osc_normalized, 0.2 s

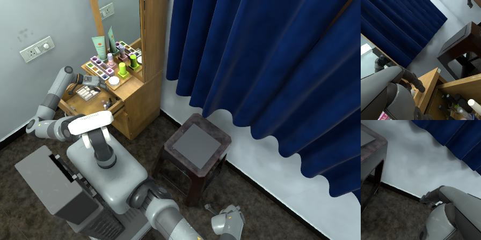R 338 -469 132, 0 0 -100, 97 -25 0, 96, tips 17 -13 122, 29 106 123, 6 107 125, -18 107 121. L 365 541 158, 43 -19 -88, -62 64 -45, 29, tips 17 -15 124, 26 -78 125, 6 -43 75, -13 -41 67. Base. Camera -47 -330 1365, 43 28 -86, 68 -72 11

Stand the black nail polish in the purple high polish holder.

[0.000, 0.000, 0.000, 0.000, 0.000, 0.000, -1.00, 0.000, 0.000, 0.000, 0.000, 0.000, 0.000, 0.000, 0.000, 0.000, 0.000, 0.000, 0.000, -0.004, -0.013, -0.092, 0.181, -0.050, -0.146, 0.39, 0.000, 0.000, 0.000, 0.000, 0.000, 0.000, 0.000, 0.000, 0.000, 0.000, 0.000, 0.000, 0.000, 0.000, 0.000]
